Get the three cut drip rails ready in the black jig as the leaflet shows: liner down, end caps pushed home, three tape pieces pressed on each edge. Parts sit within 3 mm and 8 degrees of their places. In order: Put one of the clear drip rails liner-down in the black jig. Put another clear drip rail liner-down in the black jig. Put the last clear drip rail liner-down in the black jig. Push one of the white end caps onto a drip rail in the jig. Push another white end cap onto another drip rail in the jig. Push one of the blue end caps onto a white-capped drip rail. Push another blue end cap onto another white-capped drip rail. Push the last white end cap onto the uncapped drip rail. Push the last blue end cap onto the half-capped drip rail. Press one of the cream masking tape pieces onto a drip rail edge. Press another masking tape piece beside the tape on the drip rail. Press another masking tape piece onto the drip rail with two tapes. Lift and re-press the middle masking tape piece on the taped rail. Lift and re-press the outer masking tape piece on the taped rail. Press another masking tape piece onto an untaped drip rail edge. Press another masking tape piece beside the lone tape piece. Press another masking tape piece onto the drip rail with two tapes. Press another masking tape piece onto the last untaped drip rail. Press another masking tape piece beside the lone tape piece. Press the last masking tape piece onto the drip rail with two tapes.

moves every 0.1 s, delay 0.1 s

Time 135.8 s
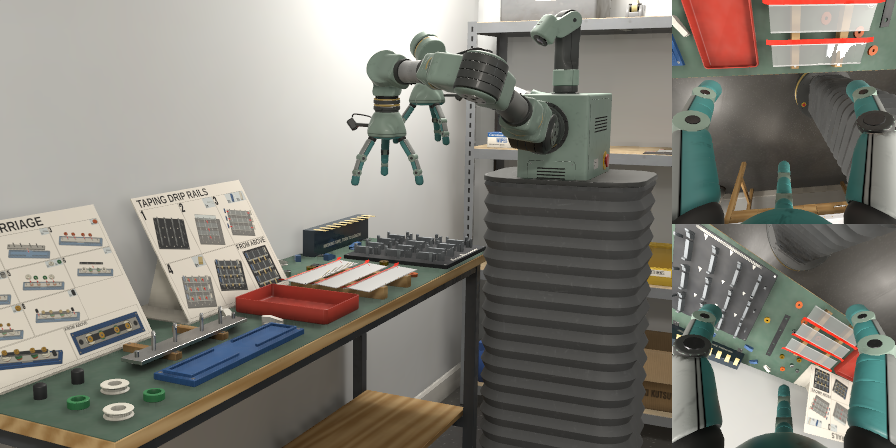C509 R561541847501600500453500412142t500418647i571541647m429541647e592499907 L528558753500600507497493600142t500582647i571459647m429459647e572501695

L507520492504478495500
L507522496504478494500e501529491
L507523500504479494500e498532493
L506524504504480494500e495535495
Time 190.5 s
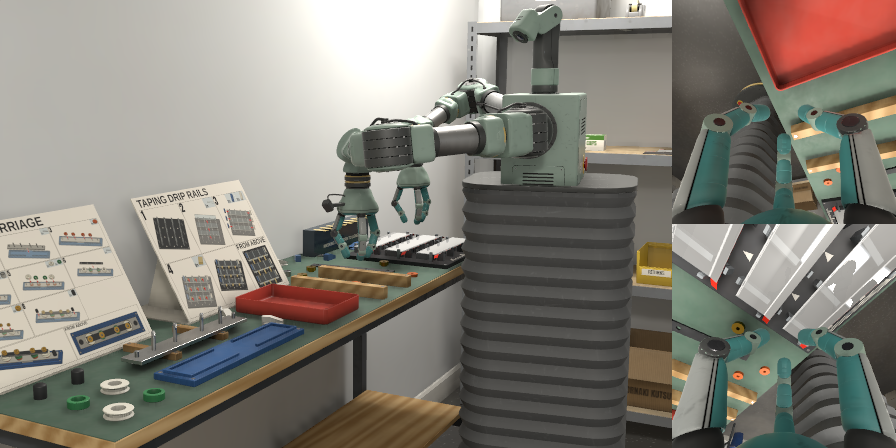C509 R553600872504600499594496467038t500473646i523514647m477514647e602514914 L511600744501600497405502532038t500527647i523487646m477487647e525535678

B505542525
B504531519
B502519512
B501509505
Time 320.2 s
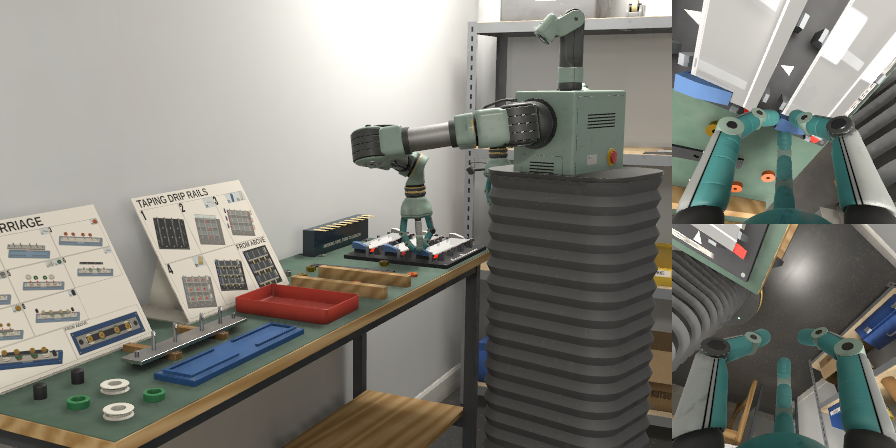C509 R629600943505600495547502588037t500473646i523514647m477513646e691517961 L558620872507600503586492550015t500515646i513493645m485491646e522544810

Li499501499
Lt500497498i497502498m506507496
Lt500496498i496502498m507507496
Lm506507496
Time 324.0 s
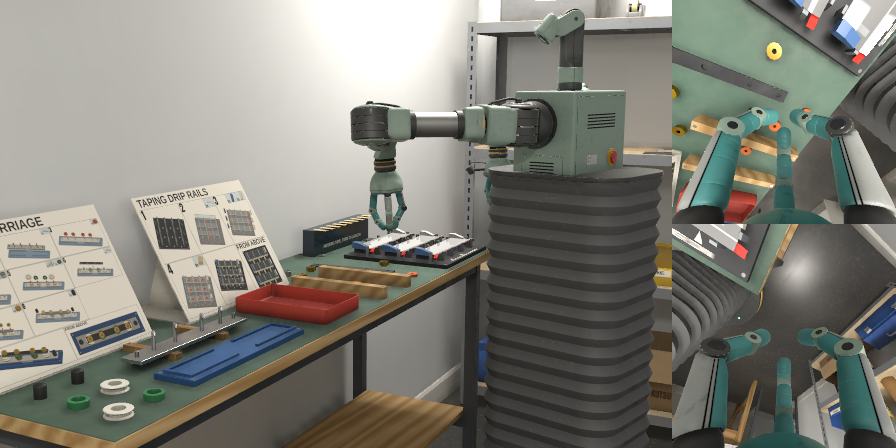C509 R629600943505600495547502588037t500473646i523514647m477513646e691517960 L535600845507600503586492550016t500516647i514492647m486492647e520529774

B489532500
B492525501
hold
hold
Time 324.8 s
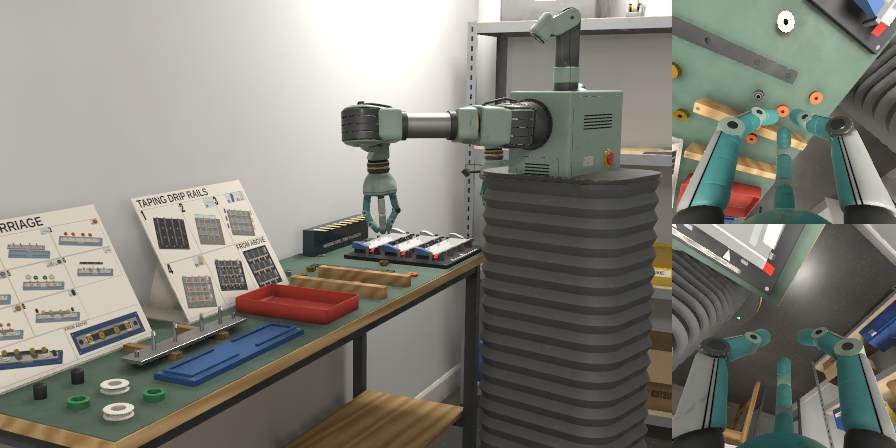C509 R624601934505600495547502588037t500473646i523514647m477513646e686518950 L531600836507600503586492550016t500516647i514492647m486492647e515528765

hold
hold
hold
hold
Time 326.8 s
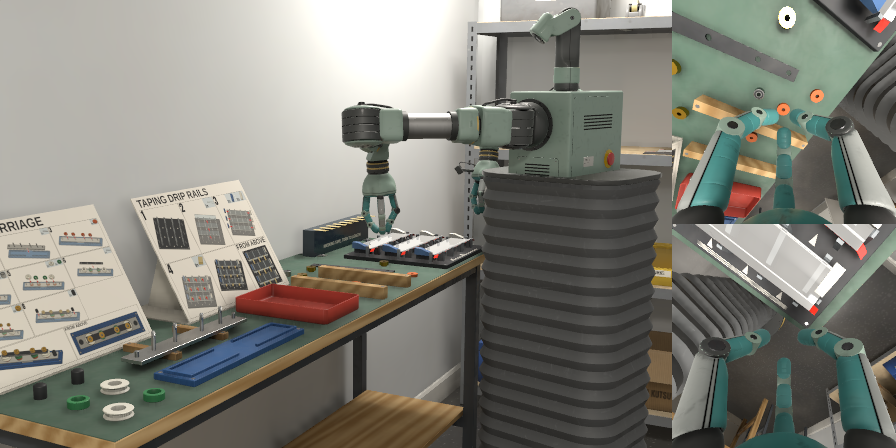C509 R612600917489596475541527587037t500473646i523514647m477513646e682518950 L530600834507600503586492550016t500516647i514492647m486492647e515529763

R463485454479503517500e488507501
R461481455478504518500e486508500
R459476456477507518500e486508500
R457472459477509519500e486509500
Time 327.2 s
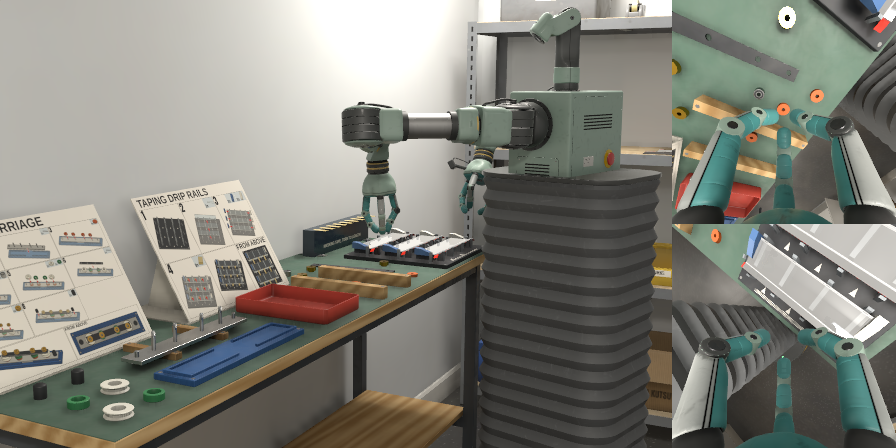C509 R599596902472585456536552578037t500473646i523514647m477513646e678520950 L530600834507600503586492550016t500516647i514492647m486492647e515528763

R455469463477512519500e486511500
R454466469477515519500e486510500
R454465475477518518500e484512499
R454465483477520516500e485513499
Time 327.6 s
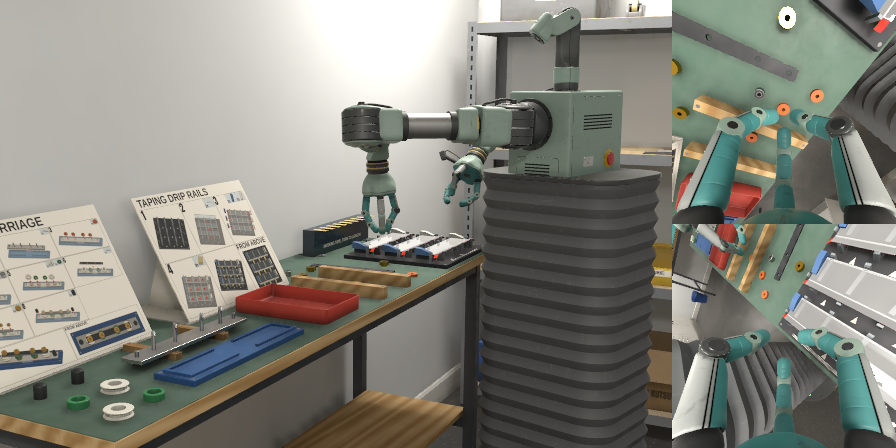C509 R584586889451564441530576558037t500473646i523514647m477513646e673522950 L530600834507600503586492550016t500516647i514492647m486492647e515529763

R455466491478523515500e485514499
R456469500480525513500e484515499
R459472508481527512500
R462479516483528510500
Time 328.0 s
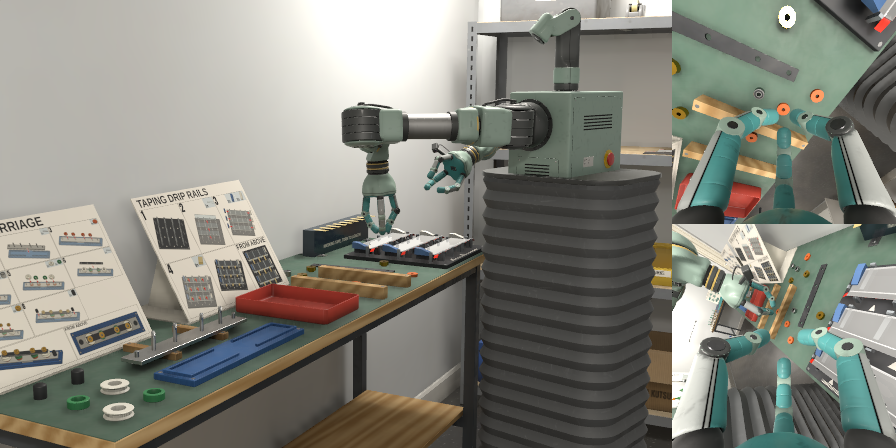C509 R568575886428540443527592530037t500473646i523514647m477513646e668524950 L530600834508600503586492550016t500516647i514492647m486492647e515529763

R466485523485530507500e484515498
R470491527487530505500
R475497530489530503500
R481503533491530501500
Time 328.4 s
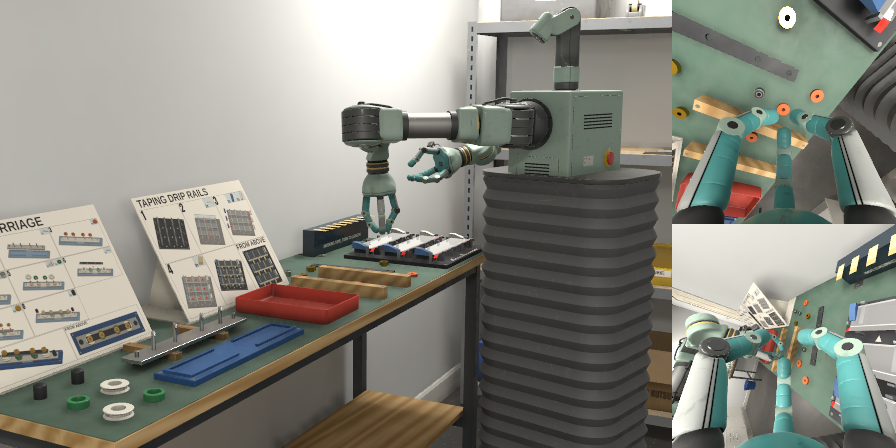C509 R556569892410524463524597506037t500473646i523514647m477513646e664529949 L530600834507600503586492550016t500516647i514492647m486492647e515528763

R487508534493530499500e486513497
R493512534495529497500e487512497
R498516533497527495500e488512497
R502518531499525493500e487510496
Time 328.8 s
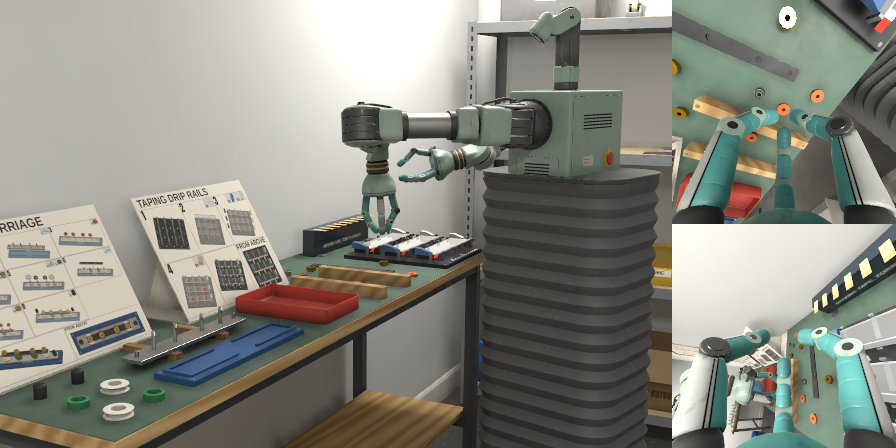C509 R550571904403522492523597489037t500473646i523514647m477513646e660532948 L530600834508600503586492550016t500516647i514492647m486492647e515529763

R505519529501523492500
R508519526502521492500
R510518522502519492500
R512517519503517492500
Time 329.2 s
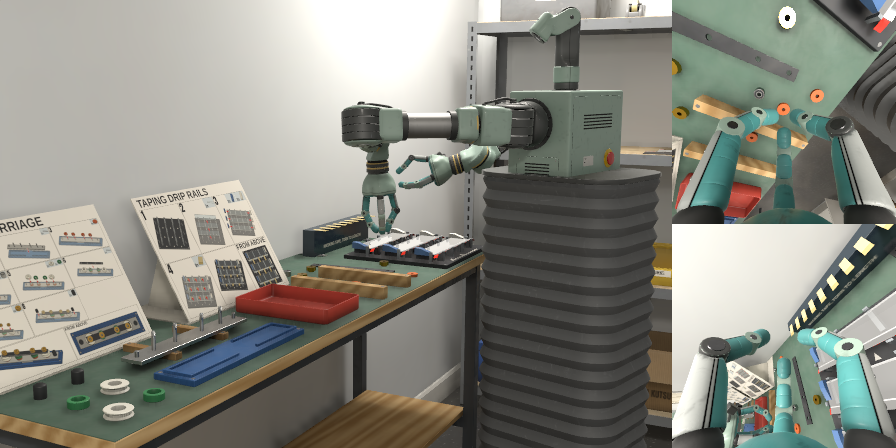C509 R550578915406530517527595482037t500473646i523514647m477513646e656535947 L530600834507600503586492550016t500516647i514492647m486492647e515528763

R513515517503515492500
R513514514503513492500
R512512511503511493500
R511510509503509494500
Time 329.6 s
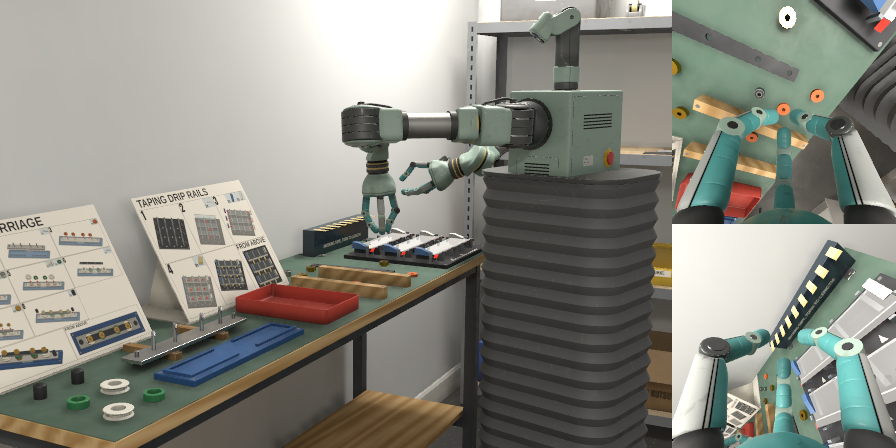C509 R554583921414537534532592480037t500473646i523514647m477513646e653537946 L530600834507600503586492550016t500516647i514492647m486492647e515528763

R510507507503507495500
R508505505502505496500
hold
R503501501
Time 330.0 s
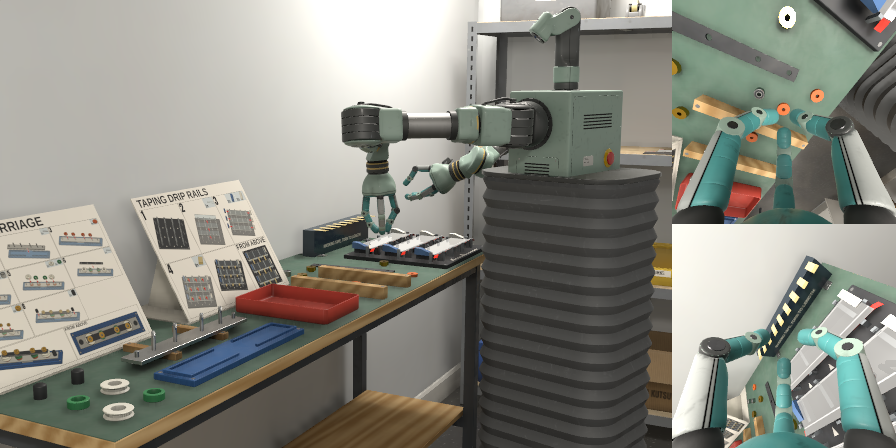C509 R557587924419541542536591479037t500473646i523514647m477513646e652539946 L530600834507600503586492550016t500516647i514492647m486492647e515528763

hold
hold
R502499500
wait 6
R496503502501500500500t500506500i494496500m505497500 L501500507501499499500t500494500i495503500m505503500
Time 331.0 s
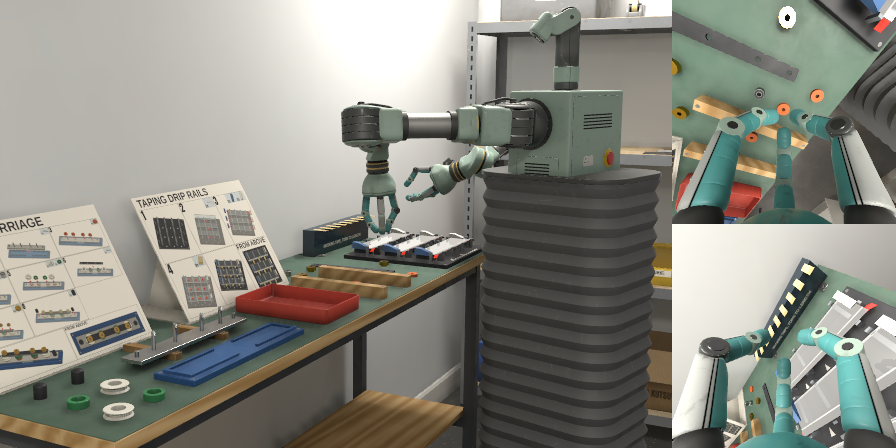C509 R558587924420542543537591479037t500473646i523514647m477513646e652539946 L530600834507600503586492550016t500516647i514492647m486492647e515528763

R489508504501500501500t500504500i497498500m502499500 L501501516503498498500
R476518508501500502500t500504499i494496498m505497498 L501504532506496496500t500494500i495503500
R465527511502500503500t500502500i497498500m502499500 L501507546509494494500t500494500i495503500m505503500
R454535514502500504500t500504500i496498500m503498500 L501510562513492491500t500494500i495503500m505503500
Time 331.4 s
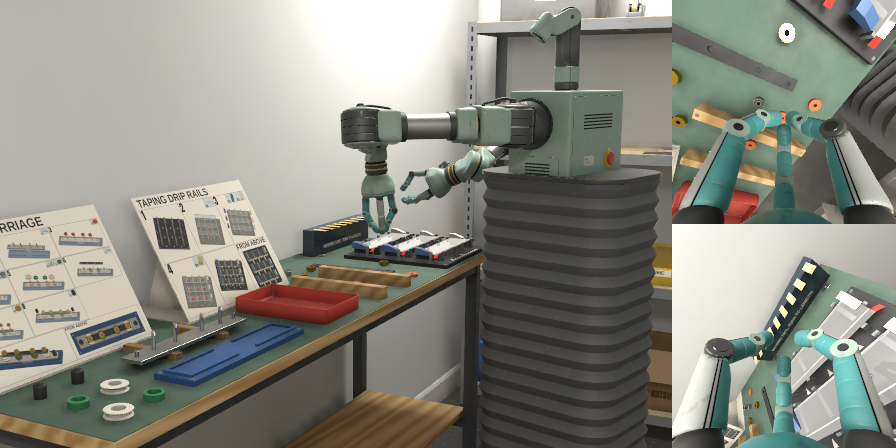C509 R553591926420541544536591480027t500478646i518511646m481511646e650540945 L530601840510599507585488552005t500510647i509495647m490495647e515530766

R449538516503500504500t500503501m502499501 L501512572515490490500t500495500i495503500m505503500
R448537517502500504500t500504500i497498500m503498500 L502513579517489489500t500497498i496502498m504502498
R452534517502500504500t500503500m504498500 L502513582518488489500t500494497i493504496m507504496
R460527516t500502499i497498499m502499499 L503513583518488488500i493504496
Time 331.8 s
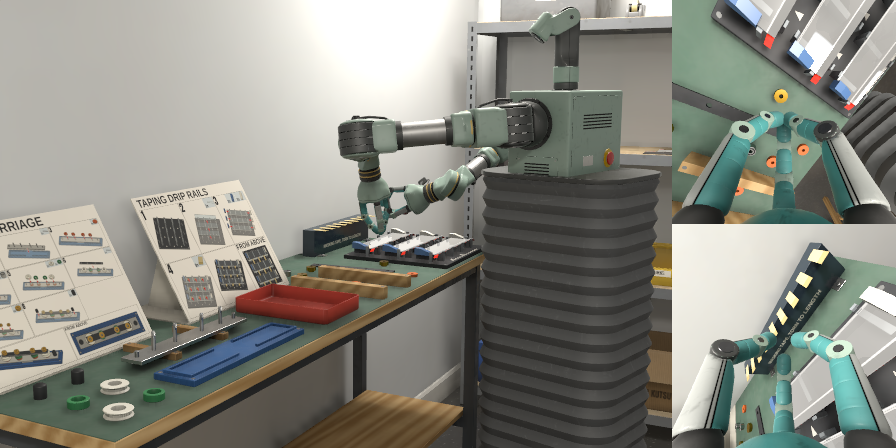C509 R536603931418536545532593482020t500482646i515509646m483510646e640549939 L530605863520595524576470557000t500507647i507496648m493496648e514537778

R468520514t500505498i493496497m506496497 L502513582518488488500t500494498
R477512511t500501500i499499500m501500500 L502512576516489489500
R485507508t500503499i496498498m504498498 L502511567515491491500
R492503505t500504499i495497498m505497498 L502508551511493494500t500494497
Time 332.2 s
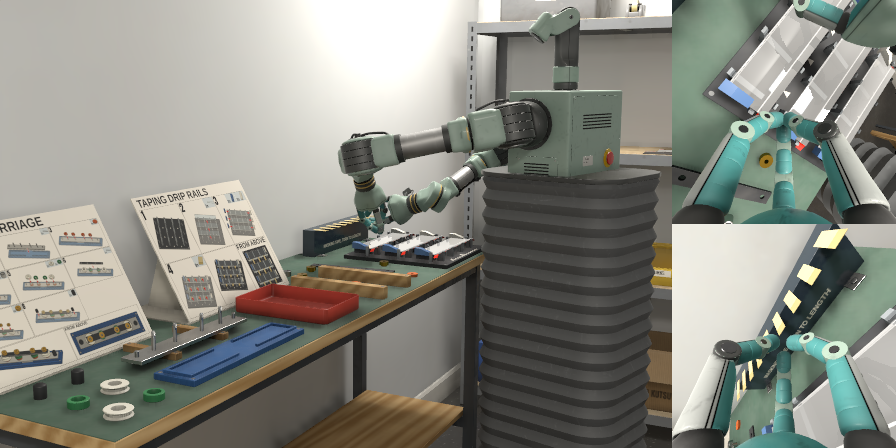C509 R526610936418534545530594483012t500485645i511506645m487507645e632554933 L531609890528586543564450559000t500506648i506496648m493496647e516548792

Rt500499501i501501501m499500501 L502505536509495496500
Rt500501500i498499500m502499500 L501502520
Rt500496502i506503503m496502503 L501500509503498499500t500495497
Rt500498501 L502499503
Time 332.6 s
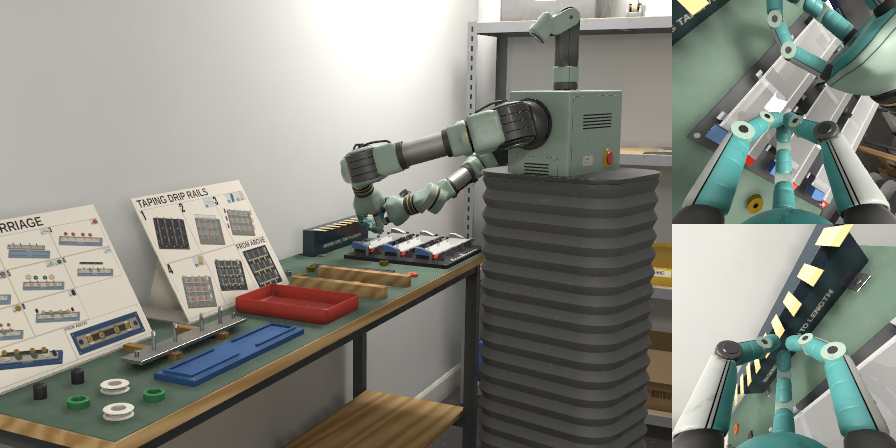C509 R524611937418535545530594483008t500486645i509505645m489506645e630555931 L531611902529580552558442557000t500506647i506496648m493496647e519555801

hold
Lm506503497
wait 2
Lt500495498
Li494503497
L502498500
Lt500496497i494503496
hold
Lm505503497
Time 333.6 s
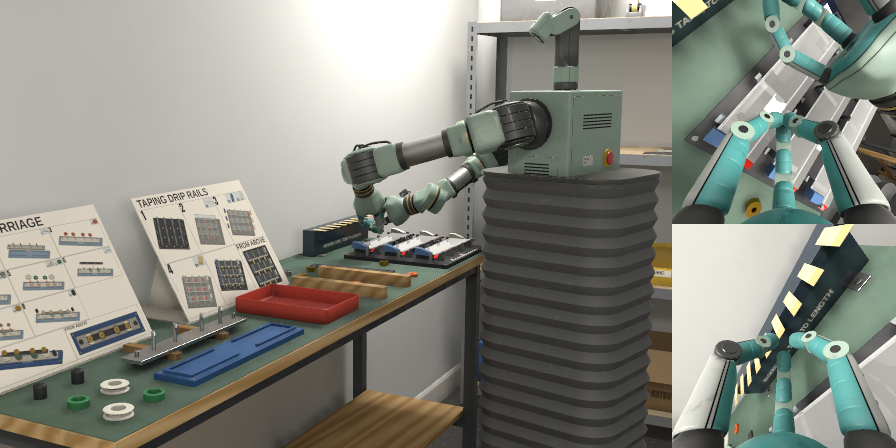C509 R524611937418535545530594483015t500484646i514508647m486508647e630555931 L531611902529580553557441557000t500506647i506496648m493495647e520555801

Li494503497
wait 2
R498500501
R494502504e491500494
R489504506e488500491
R486503508
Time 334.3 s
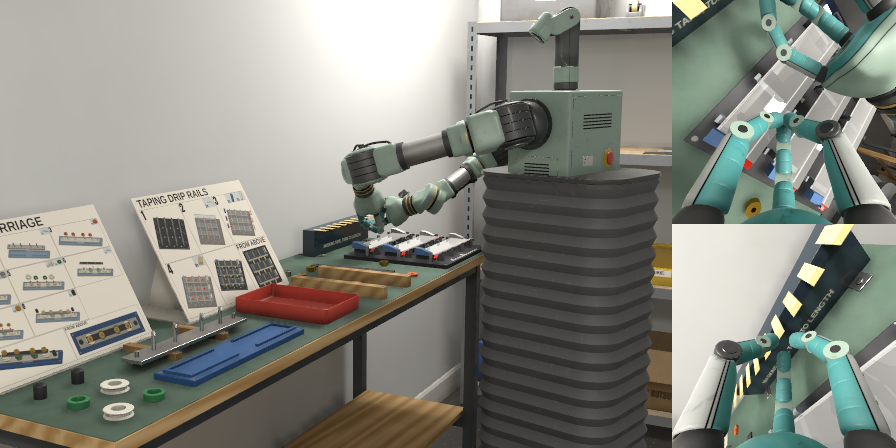C509 R523612938418535545530594483015t500484646i514508647m486508647e629555931 L531611903529580553557441557000t500507647i506496647m493496647e520555801

R486502507500499501500
R489501506t500504500i496498500m504498500
R494501503t500505500i495498500
R498499501500500500500t500505500i495497500m505497500
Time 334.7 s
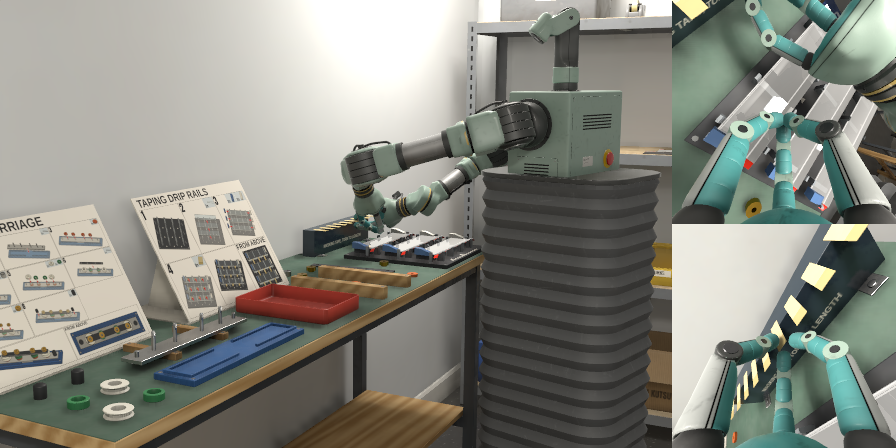C509 R518613940417534545530594483012t500486647i513507647m488507647e626555928 L531611902529580553557441557000t500507647i506496647m493496647e520555801

Rt500505500i495497500m505497500
Rt500505500i495497500m505497500
Rt500499500i494497500m505497500
Rt500502499i497498498m503498498
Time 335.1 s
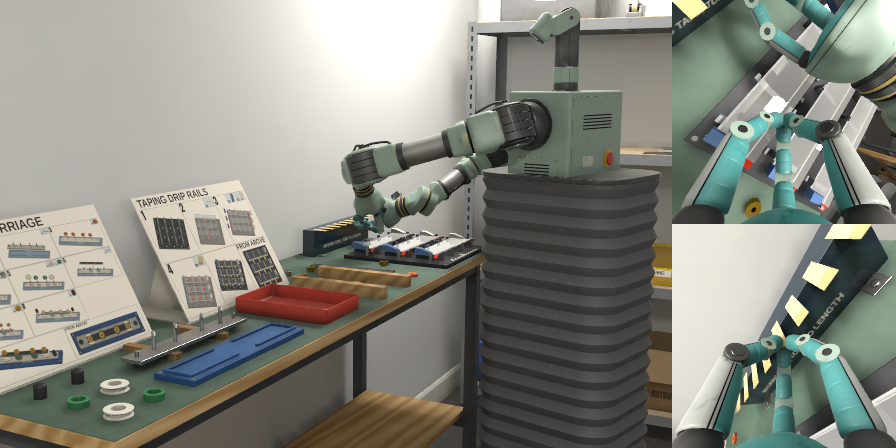C509 R518613940417534545530594483003t500490647i508505648m492505648e625555928 L531611902529580553557441557000t500507647i506496647m493496647e520555801

R501499501t500506497i493496495m507496495
Ri493496494m507496494
R502496500t500507497m508496496
R503492499t500507497m507496496
